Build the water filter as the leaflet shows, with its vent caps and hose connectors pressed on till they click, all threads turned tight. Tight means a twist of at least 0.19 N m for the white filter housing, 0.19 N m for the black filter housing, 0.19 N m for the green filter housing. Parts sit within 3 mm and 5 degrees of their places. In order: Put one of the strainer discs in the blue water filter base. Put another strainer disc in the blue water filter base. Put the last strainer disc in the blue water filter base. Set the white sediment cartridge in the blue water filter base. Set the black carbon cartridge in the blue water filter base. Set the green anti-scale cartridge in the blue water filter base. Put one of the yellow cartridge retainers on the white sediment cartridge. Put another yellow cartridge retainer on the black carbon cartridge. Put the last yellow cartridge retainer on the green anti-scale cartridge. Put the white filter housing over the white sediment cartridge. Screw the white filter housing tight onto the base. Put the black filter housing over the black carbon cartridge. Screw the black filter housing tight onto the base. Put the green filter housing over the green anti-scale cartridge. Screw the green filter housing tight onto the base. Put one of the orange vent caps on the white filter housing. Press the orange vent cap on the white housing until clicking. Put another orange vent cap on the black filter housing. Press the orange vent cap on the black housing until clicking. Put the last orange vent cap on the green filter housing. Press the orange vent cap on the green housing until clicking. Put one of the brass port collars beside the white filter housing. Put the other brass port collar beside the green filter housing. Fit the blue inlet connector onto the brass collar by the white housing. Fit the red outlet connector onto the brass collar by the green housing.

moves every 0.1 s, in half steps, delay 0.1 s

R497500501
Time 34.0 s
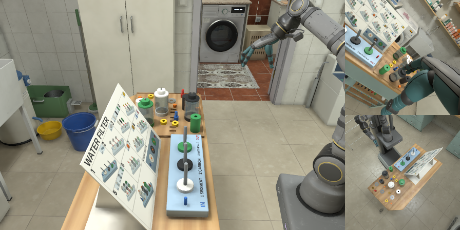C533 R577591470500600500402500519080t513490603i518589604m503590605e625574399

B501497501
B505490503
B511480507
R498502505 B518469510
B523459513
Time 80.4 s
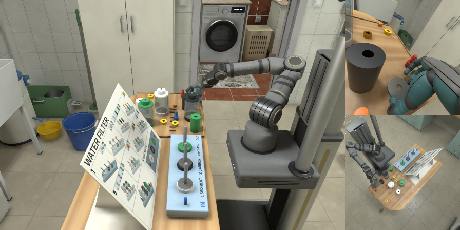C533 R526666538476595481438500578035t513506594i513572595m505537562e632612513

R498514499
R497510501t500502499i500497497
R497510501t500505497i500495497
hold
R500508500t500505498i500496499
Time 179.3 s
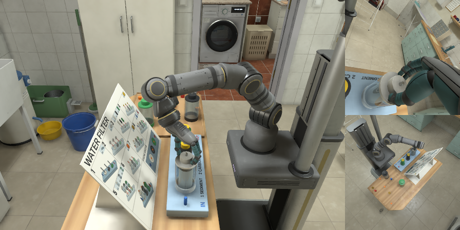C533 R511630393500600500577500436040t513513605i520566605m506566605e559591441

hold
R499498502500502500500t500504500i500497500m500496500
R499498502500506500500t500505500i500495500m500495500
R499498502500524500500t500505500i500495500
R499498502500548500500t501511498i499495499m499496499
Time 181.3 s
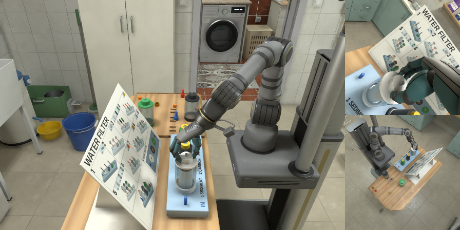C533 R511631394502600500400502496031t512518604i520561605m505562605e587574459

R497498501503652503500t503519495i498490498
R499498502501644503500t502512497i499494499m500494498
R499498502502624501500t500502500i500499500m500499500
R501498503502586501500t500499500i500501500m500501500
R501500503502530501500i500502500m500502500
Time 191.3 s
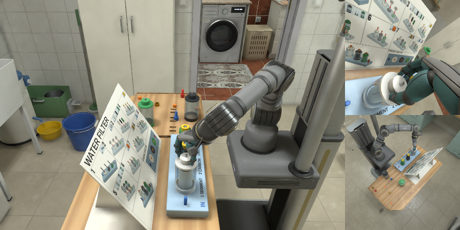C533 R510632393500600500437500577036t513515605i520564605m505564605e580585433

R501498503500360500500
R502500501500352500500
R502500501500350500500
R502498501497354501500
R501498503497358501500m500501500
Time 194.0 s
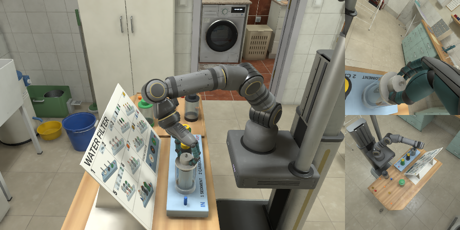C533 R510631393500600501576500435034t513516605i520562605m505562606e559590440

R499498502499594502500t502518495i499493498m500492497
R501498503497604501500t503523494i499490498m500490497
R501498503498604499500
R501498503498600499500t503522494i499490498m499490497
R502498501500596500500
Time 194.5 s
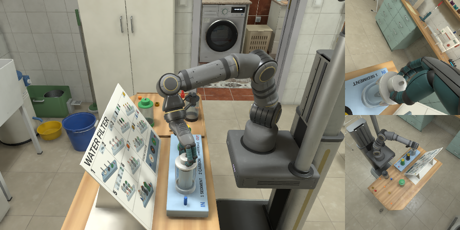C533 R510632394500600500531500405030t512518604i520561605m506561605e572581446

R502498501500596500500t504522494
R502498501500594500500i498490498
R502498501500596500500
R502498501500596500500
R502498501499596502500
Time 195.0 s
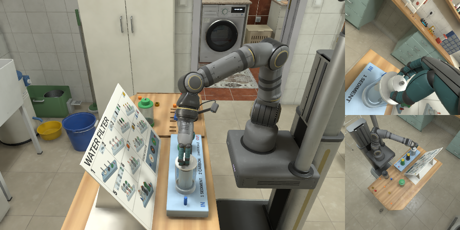C533 R511632394501600501469501405030t512518604i520561605m505561605e583575458

R500498500499594502500
R500498500499594502500
R500498500499594502500
R500498500501596503500
R500498500501596503500
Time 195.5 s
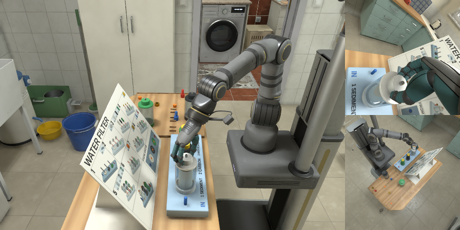C533 R511632394501600500420501440030t512518604i520561605m504561605e587574464

R498498499501598503500t506521494i499489497
R497498501501598503500
R497498501501598503500t510521494
R499498502500492500500
hold
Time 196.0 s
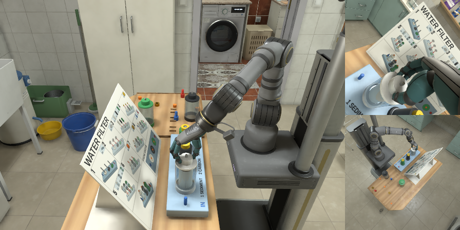C533 R511632393501600500400501498029t507519604i521560605m505562605e586575457

Rt514521494i497490498m500488496
hold
hold
R501498498500502500500
R501498498500508500500
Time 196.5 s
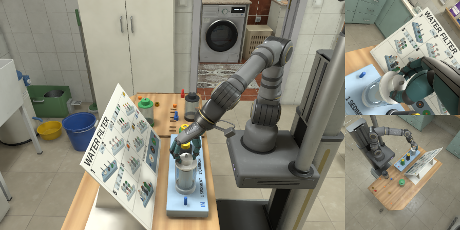C533 R511632394501600500402501482030t513518604i520562605m505561605e587574460

R501498498500512500500
R501498498500514500500
R499498497500512500500
R499498497500510500500
hold
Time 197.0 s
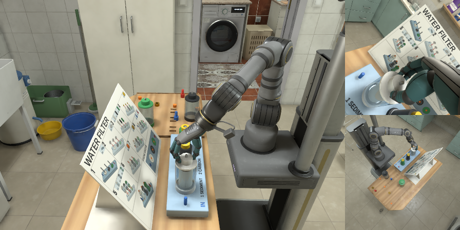C533 R511632394501600500401501487030t512519604i520561605m505561605e587575459

hold
R501500498500504500500
hold
hold
hold
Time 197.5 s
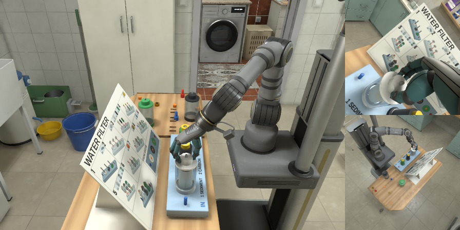C533 R511632394501600499401500490030t511518604i520561605m505561605e587575459

R500500500500500500500
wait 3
Rt509519495i498490498m500491498
R500498500t504508499i499496499m500496499
R501498498500500500500t500499500i500501500m500501500
R500496500500498500500t500499500i500501500
R500486500t501498500i500502500m500501500
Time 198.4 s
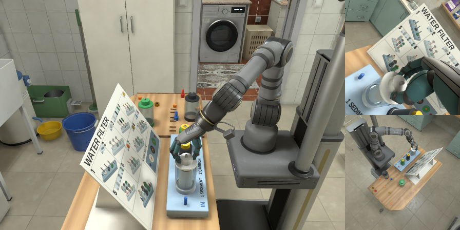C533 R511632393500600499401500489033t510517604i520563605m505563605e587575459

R499472502t501498500i500502500m500502500
R501454507t501495500i500504500m500504500
R506442516t501496500i500503500
R517440541t501494500i500505500m500505500
R528444568m500503500
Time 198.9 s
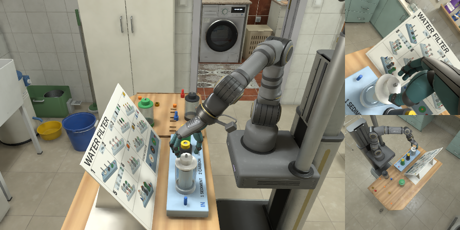C533 R511625394500600499401500488042t512513604i520567605m505567605e587574460

R539454602
R545466624501502498500
R546476640
R544484645e547530633
R539490652e550542631
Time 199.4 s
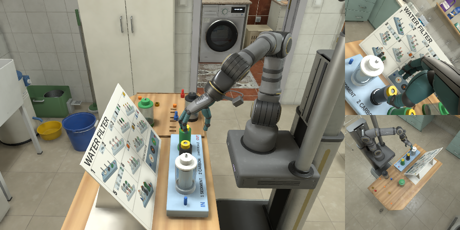C533 R519618414500600499401500489048t512509604i520570605m505569605e593574478

R533496654e553552625
R526500655500502500500e557560612
R520504654e558566599
R514508653502504501500e559570588
R508510655e556572576
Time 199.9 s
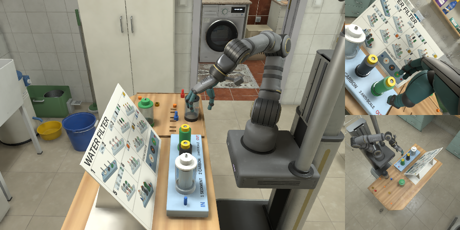C533 R525617442500600499401500490048t512509604i520570605m505570605e604584501

R504514656e554572564
R499516656e550572554
R494518653501502498500e545568545
R489522653e539564535
R487526650e532558530
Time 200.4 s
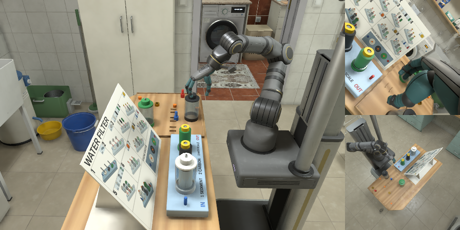C533 R526620472500600499400500491048t512509604i520570605m505570605e614598514

R486530647e526554525
R485534634e520548523
R485536614502502501500e514540517
R488536585e512530512
R490534555e509522509
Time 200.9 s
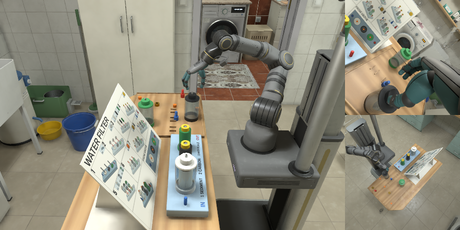C533 R524626497500600499400500492048t512509604i520570605m505570605e619608519

R495524531
hold
hold
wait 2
R498500499
hold
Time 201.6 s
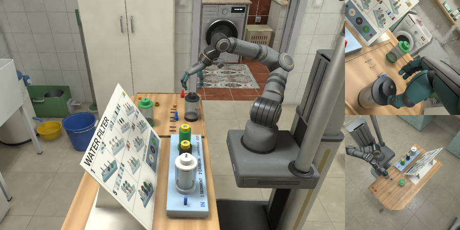C533 R523629503500600500400500492048t512509604i520570605m505570605e621611521

R497502497
hold
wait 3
R498508499
R498518499e509494491
R498530499e516488483
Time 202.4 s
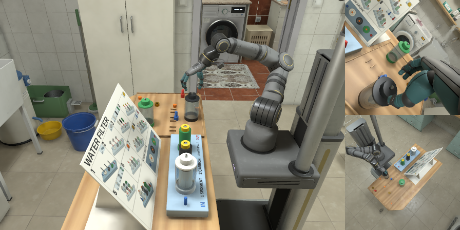C533 R523630502500600500400500492048t512509604i520570605m505570605e621611521

R498536499
R498538499
R498534499t500504500i500497500m500497500
R499526502i499498500m500498500
R499518502500498500500t501509499i499496500m500496499
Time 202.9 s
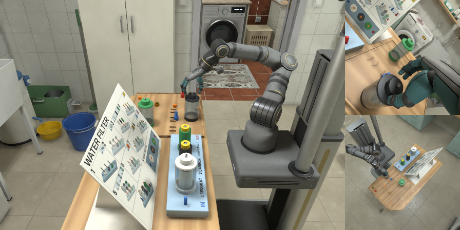C533 R523636502500600500400500492047t512510604i520569605m505569605e623610518

R497510501501500498500t500504500i500496500m500496500
R498506499t500504500i500495500m500495500
Rt500503500i500495500m500496500
Ri500495500m500495500
Rt500499500i501500500m501500500
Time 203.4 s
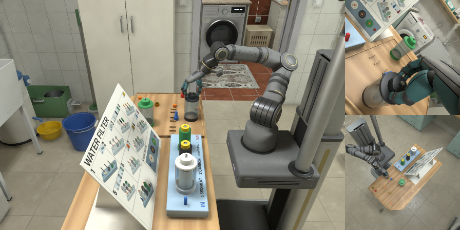C533 R523638502500600500400500492034t513516604i520563605m505563605e624610518

R498498499t500505499i500498499m500498499
R498488499t501513498i499495499m500495499
R498476499t501517497i499493499m500493498
R493454497500494500500t501515497m500493498
R484434491500486500500t501515497i499491499m500491498e466488511
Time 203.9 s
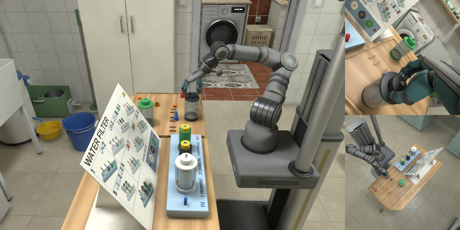C533 R523637502500600500400500492031t513518604i520562605m505562605e623610518

R466416473500474500500e439480518
R451408458500464500500i499491498e416474521
R441414442500456500500t501516496
R440424435500450500500
R443438432500448500500
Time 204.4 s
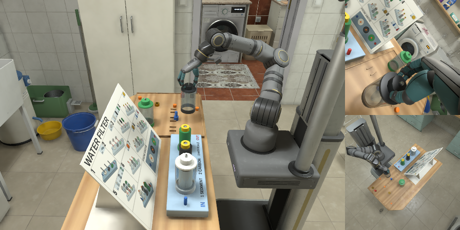C533 R517623497500600500403500476031t513518604i520561605m506561605e612606521

R447448432499448502500
R452456432499448502500
R458462433499448502500e404494498
R463466432500446500500
R467470432500446500500
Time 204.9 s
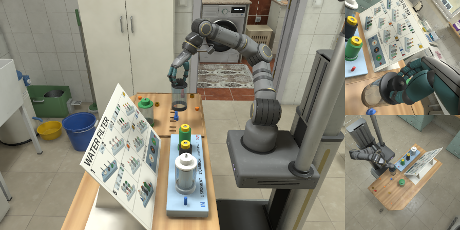C533 R507613485500600500416500445031t513518604i520561605m506561605e594602522

R472472432500446500500
R477474430500448500500
R481476432500448500500
R483476431498448499500
R488478431498446499500
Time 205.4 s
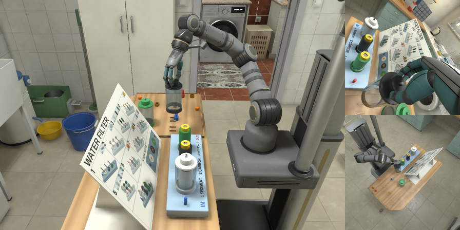C533 R502607472500600501440501420031t513518604i520561605m506561605e577601518

R490480430498446499500
R493482429499446502500
R496482428499448502500e429502454
R499482425499448502500
R503484422500448500500
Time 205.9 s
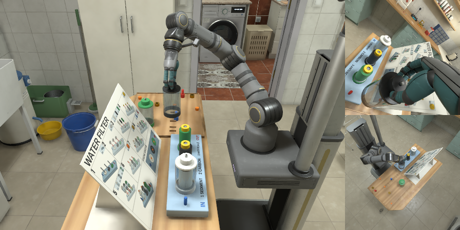C533 R500604458500600500472500404031t513518604i520561605m506561605e563600511

R506486419500448500500
R511486417500448500500
R518486413500446500500
R523488407500446500500
R530490400500448500500
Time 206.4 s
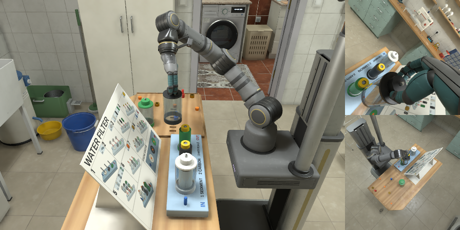C533 R501601443500600500506500400031t513518604i520561605m506561605e551600500

R537496394500450500500
R545502395500454500500e477490435
R546510404500460500500t502516496i499493499e485492447
R540518426500472500500
R530522450498482499500
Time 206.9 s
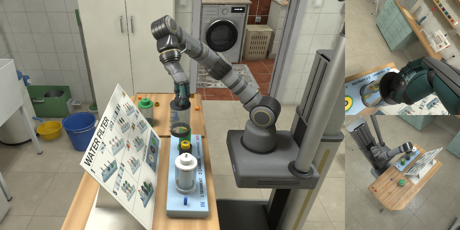C533 R508601424500600501538501407031t513518604i520561605m506561605e545599486

R517518473498490499500
hold
hold
hold
hold
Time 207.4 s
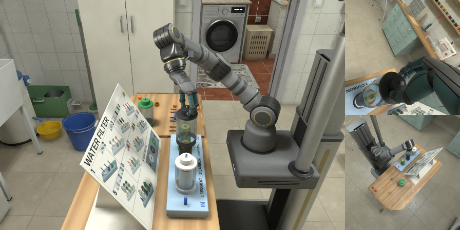C533 R511604417500600500545500411031t514518604i520561605m506561605e544599484

hold
hold
R500498504
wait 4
R499500502
R498504504499500502500
R498508504499496502500
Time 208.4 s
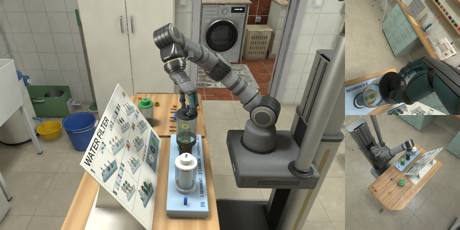C533 R511604417500600500545500411031t514518604i520561605m506561605e544599485

R498514504499490502500
R501520503500484500500
R500528500500478500500
R500532500500474500500
R500536500500472500500
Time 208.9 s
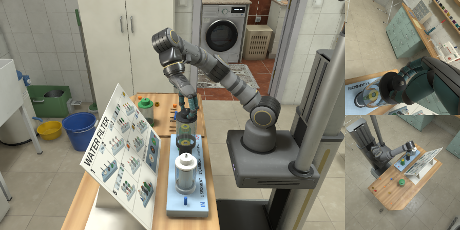C533 R511607417500600500552500415031t514518604i520561605m506561605e543601485

R499538502500470500500
R499540502500470500500
R499540502500468500500e491512491
R500540500500468500500e492510490
R500540500500468500500e492510490
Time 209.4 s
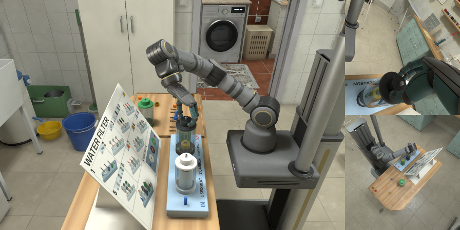C533 R511615418499600500568500427031t514518604i520561605m506561605e540604484

R500540500500468500500e492508488
R499540502500468500500e494506489
R499540502500470500500e494506489
R502536501500472500500
R501532503500474500500
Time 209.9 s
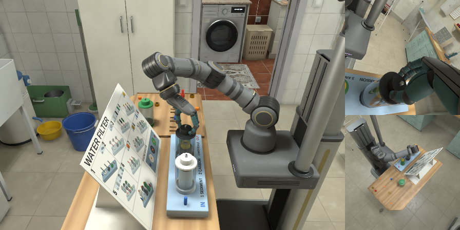C533 R511624417500600500583500444031t514518604i520561605m506561605e538606482

R499524502500480500500
R499518502500484500500e497502492
hold
hold
hold
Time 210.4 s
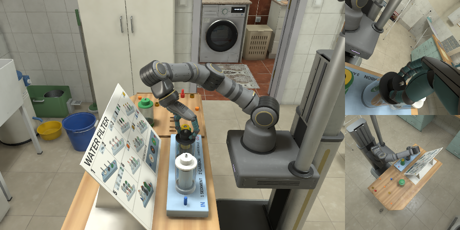C533 R511627417500600500588500453031t514518604i520561605m506561605e537607480

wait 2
R500502500
R502504501
R502508501
R501508503t500516496i499492498m499492497
R499508502
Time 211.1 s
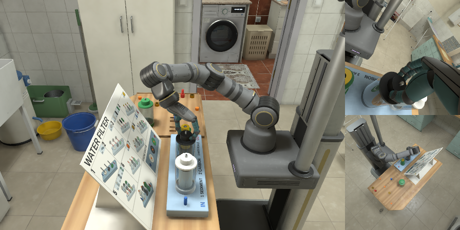C533 R511628417500600500588500453031t514518604i520561605m506561605e537607481

R499506502500504500500
R500504500500516500500
R502502501500536500500
R499500502500570500500
R499500502500604500500
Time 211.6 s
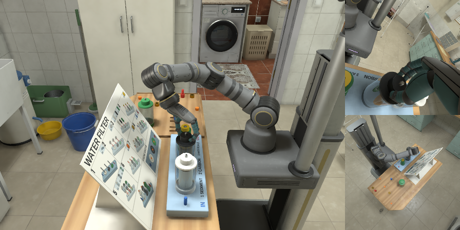C533 R511629417500600500583500445031t513518604i520561605m505562605e538607483

R499498502498628499500
R499498502498642499500
R500500500498646499500
R500500500498648499500
R500498500497648501500e656404505
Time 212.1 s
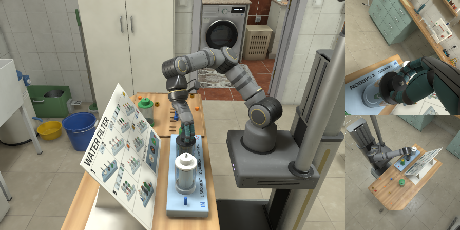C533 R511629417500600501515501401031t513518604i521561605m505562605e553598499

R500498500497646501500
R500498500499646502500
R500500500498646499500e638424409
R498502499498646499500
R498502499498646499500
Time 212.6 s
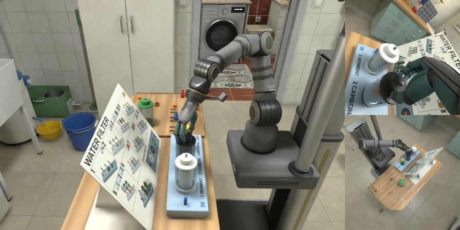C533 R512629417499600501428500431031t512518604i521561605m505562605e583580494

R497502501500646500500
R497502501499648502500
R497500501499648502500
R497500501499648502500
R497500501499648502500
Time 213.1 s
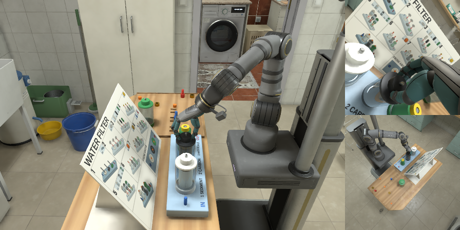C533 R512630417501600501402501519031t512518604i521561605m505562605e591574474

R497500501501648503500t503516496
R497500501501648503500e448530369
R499500502501644503500
R500500500502626501500
R500500500502602501500
